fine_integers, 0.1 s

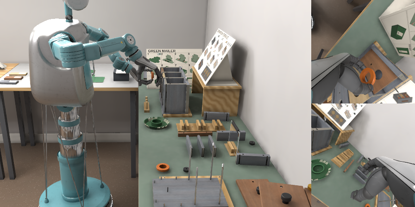R 459 -311 302, 0 0 -100, 100 0 0, 66, tips 15 6 124, 24 87 125, 6 87 125. L 487 307 158, 99 -6 11, -11 6 99, 47, tips 15 -16 124, 24 -78 125, 6 -77 126. Base. Camera 420 -1833 788, 4 93 -36, 100 -4 2
45926,-31101,30218,22179,22232,54,6572,1518,613,12448,2387,8682,12524,593,8686,12544,48728,30693,15831,11150,11090,11719,4689,1513,-1582,12429,2377,-7834,12543,624,-7709,12554,0,0,0

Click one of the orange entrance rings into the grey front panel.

45920,-31106,30229,22183,22232,59,6630,1471,620,12446,2383,8622,12523,589,8628,12546,48945,30766,15712,10781,11488,11241,3196,1715,-4473,11734,2249,-6313,12315,607,-6292,12200,18,22,0
